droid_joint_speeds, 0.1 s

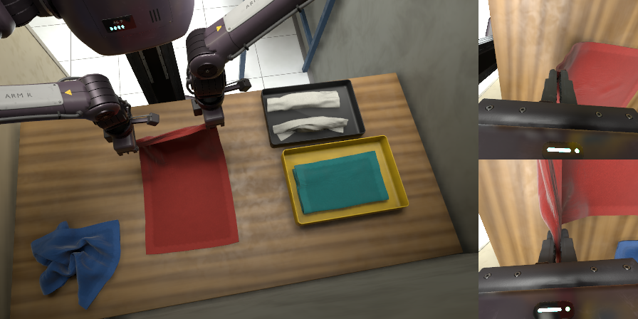R joints 107 29 -127 134 -59 -8 104, 291 -117 141, 0 0 -100, 100 -10 0, 7. L joints 124 26 -130 136 -53 6 -85, 313 112 197, 0 0 -100, 100 -9 0, 4. Torso joints 804. Base. Camera 701 29 1012, -30 14 -94, 32 95 3

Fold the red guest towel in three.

[-0.29, -0.27, -0.07, -0.05, 0.04, -0.31, 0.31, 1.00, -0.32, 0.18, 0.13, 0.08, -0.23, -0.27, -0.15, 1.00, -0.006, 0.000, 0.000, 0.00]
